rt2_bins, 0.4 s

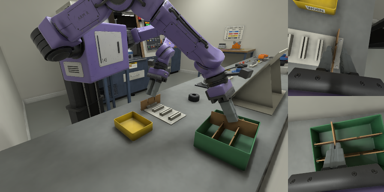R 669 -101 938, 47 -16 -87, -32 -95 0, 2. L 330 15 937, -20 -43 -88, -91 42 0, 24. Base. Camera 574 -590 1196, -39 84 -38, 91 41 -3

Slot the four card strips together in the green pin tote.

0 128 128 120 128 128 128 255 128 128 121 128 128 128 190 128 128 128
